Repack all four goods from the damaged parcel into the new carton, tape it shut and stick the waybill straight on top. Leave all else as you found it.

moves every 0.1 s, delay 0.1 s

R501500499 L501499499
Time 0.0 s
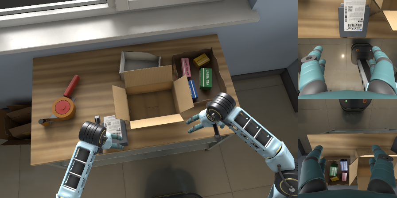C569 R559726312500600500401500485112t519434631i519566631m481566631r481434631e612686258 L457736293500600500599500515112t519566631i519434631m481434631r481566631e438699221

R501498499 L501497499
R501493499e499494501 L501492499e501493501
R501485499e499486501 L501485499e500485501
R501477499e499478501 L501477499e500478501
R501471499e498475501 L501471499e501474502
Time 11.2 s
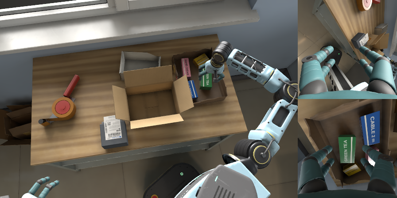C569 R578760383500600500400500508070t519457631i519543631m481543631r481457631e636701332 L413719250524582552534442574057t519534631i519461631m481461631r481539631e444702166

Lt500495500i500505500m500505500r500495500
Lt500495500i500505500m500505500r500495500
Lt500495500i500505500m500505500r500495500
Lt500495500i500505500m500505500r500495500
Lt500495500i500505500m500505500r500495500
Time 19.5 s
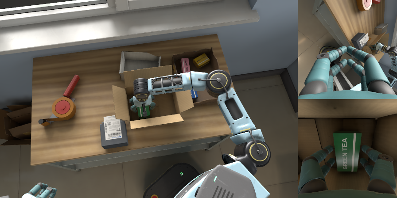C569 R495773349500600500401500483066t519459631i519541631m481541631r481459631e569700344 L413719250525582552534442574000t519505630i519492630m481493630r481506630e444702165

R502439500
R501427499e504470497
R502421500e501465494
R502419500
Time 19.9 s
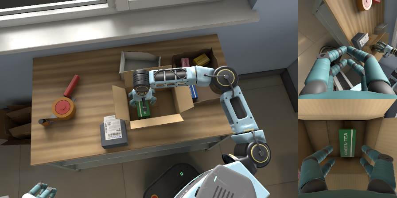C569 R495752349500600500401500483066t519459631i519541631m481541631r481459631e571693344 L413719250525582552534442574000t519505630i519492630m481493630r481506630e444702165

R502418500
R504419500t500491500i500509500m500510500r500491500
R509420502t500485500i500514500m500515500r500486500e496470488
R521431507t500487500i500513500r500487500e507473492
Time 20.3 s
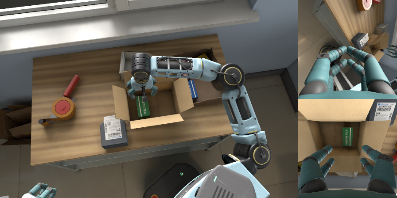C569 R495724349500600500401500483075t519454631i519545631m481545631r481455631e571682341 L413719250525582552534442574000t519505630i519492630m481493630r481506630e444702165

R543453515e530483501
R562476523500499500500e551495509
R575492528e563505511
R578498529e565511508
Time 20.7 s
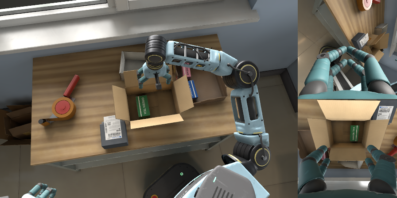C569 R510708354499600500402499483095t519445631i519555631m481555631r481445631e581675341 L413719250525582552534442574000t519505630i519492630m481493630r481506630e444702165

R578500528e563514503
R577501528499499499500e559516499
R578501528e556517495
R578503528
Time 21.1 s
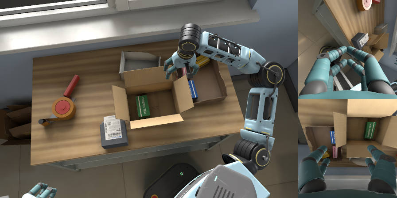C569 R537708364499600500402499482095t519444631i519555631m481556631r481445631e604679343 L413719250525582552534442574000t519505630i519492630m481493630r481506630e444702165

R577507528500500499500
R568519524
R547542517
R526563509
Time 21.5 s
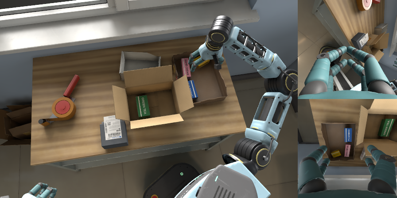C569 R564714374499600500402499481095t519444631i519555631m481556631r481445631e625689338 L413719250524582552534442574000t519505630i519492630m481493630r481506630e444702165

R510576503
R503580500
R501580499
R501575499
